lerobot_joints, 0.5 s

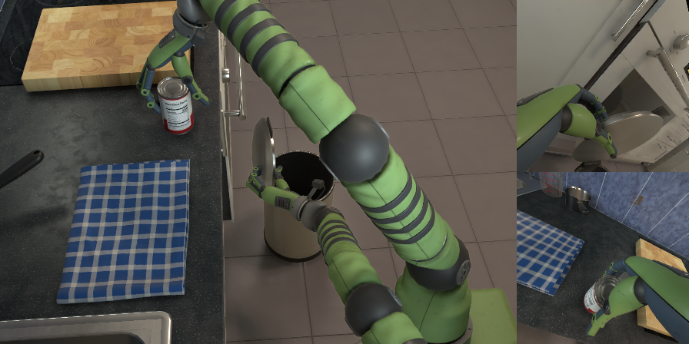R joints -41 38 -113 69 -128 -89 132, 533 -496 869, -17 10 -98, 98 -10 -18, 83, tips 15 0 147, 23 97 145, 5 98 145. L joints -65 103 22 45 33 -48 24, 358 -677 436, 11 -96 -26, -99 -9 -10, 42, tips 15 -12 147, 24 -69 144, 6 -69 144. Torso joints 14. Camera 427 351 1624, -2 -65 -76, -100 7 -2
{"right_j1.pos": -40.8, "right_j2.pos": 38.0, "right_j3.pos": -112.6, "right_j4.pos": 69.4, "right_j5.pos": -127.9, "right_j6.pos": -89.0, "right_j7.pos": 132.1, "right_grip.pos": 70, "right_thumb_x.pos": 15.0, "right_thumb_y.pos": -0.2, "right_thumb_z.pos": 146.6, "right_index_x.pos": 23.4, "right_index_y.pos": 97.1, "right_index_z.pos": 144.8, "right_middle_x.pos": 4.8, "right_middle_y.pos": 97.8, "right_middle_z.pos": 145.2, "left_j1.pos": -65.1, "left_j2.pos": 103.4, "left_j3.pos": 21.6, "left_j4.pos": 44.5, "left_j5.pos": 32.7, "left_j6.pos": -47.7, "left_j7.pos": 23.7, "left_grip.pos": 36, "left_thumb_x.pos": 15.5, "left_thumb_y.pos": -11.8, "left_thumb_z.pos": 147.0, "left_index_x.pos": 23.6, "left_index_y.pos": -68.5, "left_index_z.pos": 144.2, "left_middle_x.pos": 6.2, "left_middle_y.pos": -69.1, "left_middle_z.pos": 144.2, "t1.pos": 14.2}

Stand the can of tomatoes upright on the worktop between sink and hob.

{"right_j1.pos": -40.8, "right_j2.pos": 38.0, "right_j3.pos": -112.6, "right_j4.pos": 69.4, "right_j5.pos": -127.9, "right_j6.pos": -89.0, "right_j7.pos": 132.1, "right_grip.pos": 93, "right_thumb_x.pos": 15.8, "right_thumb_y.pos": -19.3, "right_thumb_z.pos": 142.1, "right_index_x.pos": 23.6, "right_index_y.pos": 110.6, "right_index_z.pos": 143.8, "right_middle_x.pos": 5.7, "right_middle_y.pos": 110.7, "right_middle_z.pos": 144.2, "left_j1.pos": -64.9, "left_j2.pos": 103.1, "left_j3.pos": 21.6, "left_j4.pos": 45.0, "left_j5.pos": 32.2, "left_j6.pos": -47.3, "left_j7.pos": 24.2, "left_grip.pos": 23, "left_thumb_x.pos": 14.9, "left_thumb_y.pos": -17.7, "left_thumb_z.pos": 147.9, "left_index_x.pos": 22.7, "left_index_y.pos": -60.8, "left_index_z.pos": 142.4, "left_middle_x.pos": 6.1, "left_middle_y.pos": -64.9, "left_middle_z.pos": 143.0, "t1.pos": 14.1}
